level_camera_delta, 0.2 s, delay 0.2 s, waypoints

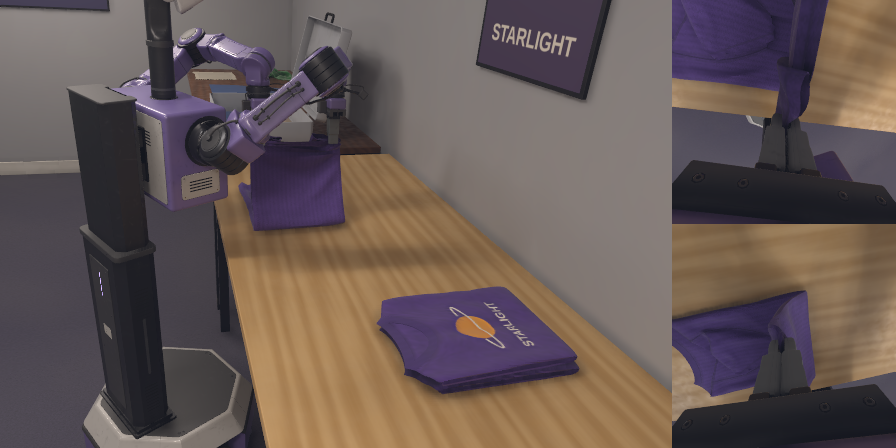R 17 444 1549, 3 99 -10, 27 -10 -96, 5. L -192 444 1488, 3 99 -10, 28 -10 -96, 7. Base. Camera 1494, 3 42 91, 100 -6 0

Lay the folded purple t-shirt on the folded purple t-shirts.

R496507530505503502498 L496507531505503503498 B500500500
